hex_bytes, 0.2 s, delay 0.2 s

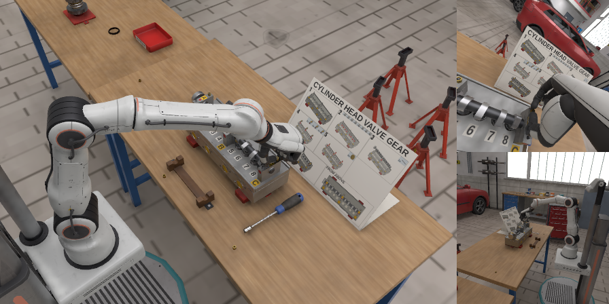R 147 1022 844, -1 100 0, 90 1 44, 0, tips 22 51 154, 27 81 156, 9 64 89, -14 61 80, -31 60 72. Base. Camera 1178, 0 76 65, 100 0 0

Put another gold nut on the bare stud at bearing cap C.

76F73A75A7EB7F4855F5D7FA81480D7F27FE8008007E68488028128298087D184A800800800
